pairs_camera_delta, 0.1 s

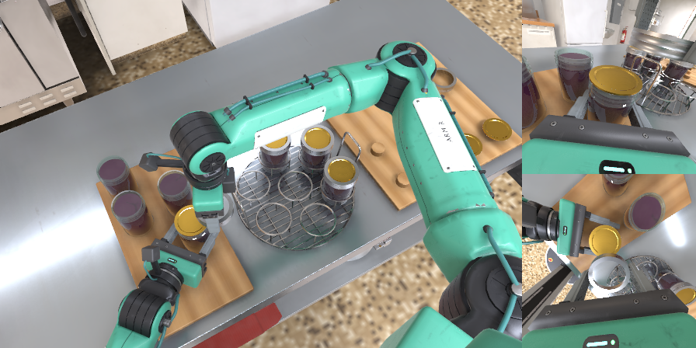R -89 62 808, 0 52 86, -8 -85 52, 73. L -131 110 903, 36 -66 67, 93 30 -20, 65. Base. Camera 882, -2 -52 -86

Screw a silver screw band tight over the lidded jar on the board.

R: position x=-29 y=+9 z=+11 rotation rx=-0.6 ry=-3.0 rz=+1.8 grip=-13 | L: position x=+0 y=+0 z=+0 rotation rx=+0.1 ry=+0.1 rz=+0.0 grip=-16 | base forward=+0 left=+0 turn_left=+0.0
